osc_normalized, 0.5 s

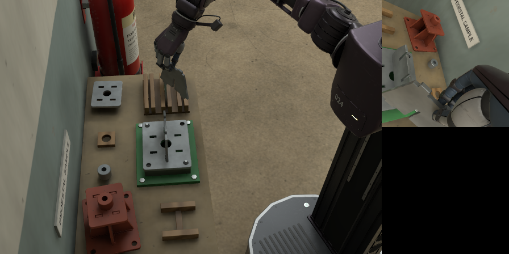R 442 -334 227, 1 -13 -99, 92 39 -4, 0, tips 15 36 104, 19 49 104, 3 49 105, -8 34 55, -18 33 50. Base. Camera 797 554 1088, -28 -59 -76, -91 41 1

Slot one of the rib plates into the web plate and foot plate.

[0.223, 0.315, 0.038, 0.067, 0.034, 0.577, 1.00, 0.000, 0.000, 0.000, 0.000, 0.000, 0.000, 0.000, 0.000, 0.000, 0.000, 0.000, 0.000, 0.000, 0.000, 0.000, 0.000, 0.000, 0.000]
